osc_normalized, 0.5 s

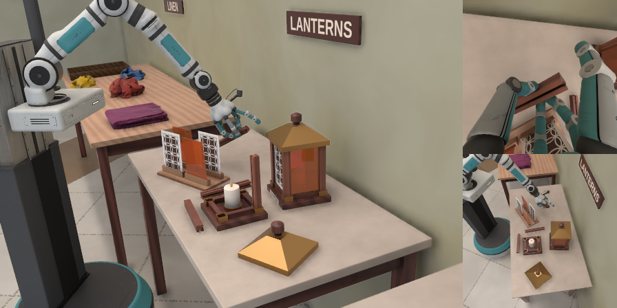R 693 239 159, 48 15 -86, -23 -93 -29, 17, tips 0 -19 147, 89 -29 145, 8 13 146, -8 13 146, -90 -29 145. Base. Camera 1069 -1438 730, -22 91 -36, 98 21 -7

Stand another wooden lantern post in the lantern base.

[0.182, -0.361, 0.303, -0.052, -0.452, 0.293, 0.97, 0.000, 0.004, -0.006, 0.000, 0.000, 0.000, 0.018, -0.003, 0.001, -0.016, -0.001, 0.001, 0.000, 0.000, 0.000, 0.000, 0.000, 0.000]
